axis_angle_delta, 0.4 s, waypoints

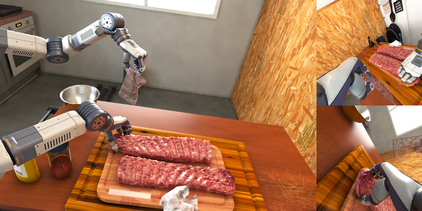R 655 149 1013, 38 0 -93, 1 100 0, 70, tips 14 5 124, 21 89 126, 4 91 125, -13 85 121, -27 85 109. L 678 312 1214, 13 -18 -98, -91 38 -19, 0, tips 16 -37 106, 19 -49 108, 7 -46 62, -10 -43 56, -22 -42 51. Camera 789 -447 1590, -1 84 -55, 99 8 11

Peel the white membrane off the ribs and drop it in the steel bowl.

right position: 0.0 0.0 -0.2; rotation: -0.72 0.70 0.03 0.2; gripper: 5.5; thumb: 0.1 1.2 0.0; index: 0.0 -0.7 0.0; middle: 0.0 -0.3 0.0; ring: 0.0 -0.1 0.0; little: 0.0 0.1 0.0
left position: -8.6 3.6 0.8; rotation: 0.24 -0.22 -0.95 10.4; thumb: 0.2 -1.2 -0.7; index: 0.3 1.1 -0.8; middle: 0.0 0.0 0.0; ring: 0.0 0.0 0.0; little: 0.0 0.0 0.0
